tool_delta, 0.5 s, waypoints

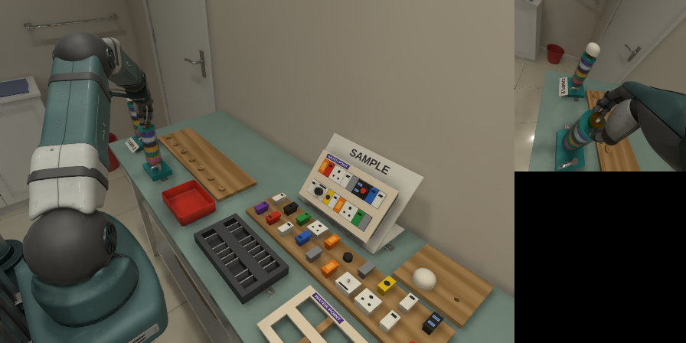R -420 506 1026, -16 99 0, 4 0 100, 29, tips 10 24 124, 25 67 125, 7 69 125. Base. Camera 718, -1 58 81, 100 1 0

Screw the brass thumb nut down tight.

R500500501500500500511t506495500i499507500m500505501 B500500500
